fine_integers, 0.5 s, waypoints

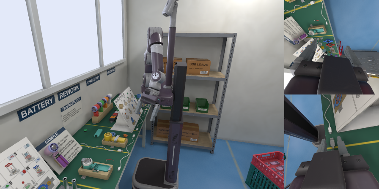R 171 -269 39, 0 70 -71, 100 0 0, 37. L 36 507 333, 25 33 -91, -90 42 -10, 94. Base. Camera -113 1308 744, 19 -92 -33, -98 -21 2
17097,-26851,3853,-17640,-17652,-7209,3692,3642,50718,33347,-14935,22857,1943,9400,0,0,0

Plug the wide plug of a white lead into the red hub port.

16971,-26952,1491,-17675,-17738,-7223,3692,3654,50714,33346,-14931,22852,1944,9400,-6,-15,0
